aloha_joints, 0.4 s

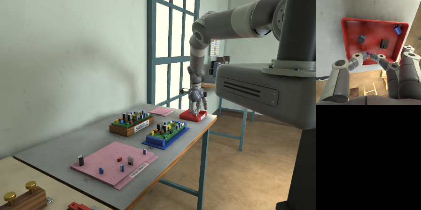R joints -9 84 -36 51 25 53 12, 808 -119 30, 14 -15 -98, 68 -71 20, 6, tips 0 -16 175, 30 103 173, 0 13 177, -30 95 176. Torso joints 916. Base. Camera -320 455 419, 93 -26 -26, -27 -96 1
[-0.158, 1.466, -0.630, 0.892, 0.436, 0.923, 0.201, 0.04, 0.000, -0.016, 0.175, 0.030, 0.103, 0.173, 0.000, 0.013, 0.177, -0.030, 0.095, 0.176, 0.916, 0.000, 0.000, 0.000]

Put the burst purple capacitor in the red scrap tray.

[-0.165, 1.498, -0.661, 0.869, 0.476, 0.931, 0.192, 0.00, 0.000, 0.007, 0.164, 0.030, 0.108, 0.171, 0.000, -0.021, 0.158, -0.030, 0.095, 0.176, 0.917, 0.000, 0.000, 0.000]
